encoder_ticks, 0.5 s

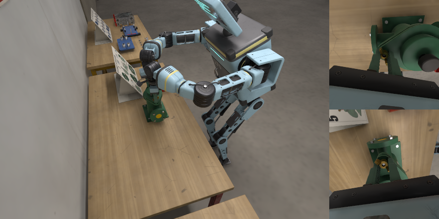R joints 112 19 -82 78 -95 96 145, 572 -92 964, 1 -1 -100, -100 -4 -1, 21. L joints 112 16 -82 75 -95 97 43, 571 67 964, 0 0 -100, -27 -96 0, 18. Torso joints 422. Base. Camera 723 922 1703, -17 -70 -69, -96 27 -5
3319,2267,1119,2932,966,3145,3703,21,3319,2225,1120,2898,967,3146,2540,18,422,0,0,2048

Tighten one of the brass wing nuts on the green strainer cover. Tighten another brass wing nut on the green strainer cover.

3318,2267,1119,2931,966,3146,3731,0,3321,2225,1116,2898,969,3143,2385,0,422,0,0,2048
